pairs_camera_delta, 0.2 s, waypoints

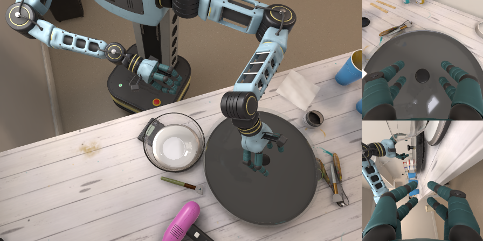R -19 -120 849, 89 46 8, -22 27 94, 18, tips 19 -17 131, 19 17 131, -19 17 131, -19 -17 131. L 249 109 723, 50 66 56, -62 72 -30, 70, tips 19 43 131, 19 -43 131, -19 -43 131, -19 43 131. Camera 812, 4 -36 -93

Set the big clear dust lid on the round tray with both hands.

R: position x=+0 y=+0 z=+0 grip=+1 thumb thumb_x=+0 thumb_y=-1 thumb_z=+0 index index_x=+0 index_y=+1 index_z=+0 middle middle_x=+0 middle_y=+1 middle_z=+0 ring ring_x=+0 ring_y=-1 ring_z=+0 | L: position x=-18 y=-32 z=-40 rotation rx=+0.1 ry=+0.0 rz=-0.1 grip=+1 thumb thumb_x=+0 thumb_y=+0 thumb_z=-1 index index_x=+0 index_y=+0 index_z=+0 middle middle_x=+0 middle_y=+0 middle_z=+0 ring ring_x=+0 ring_y=+0 ring_z=+0
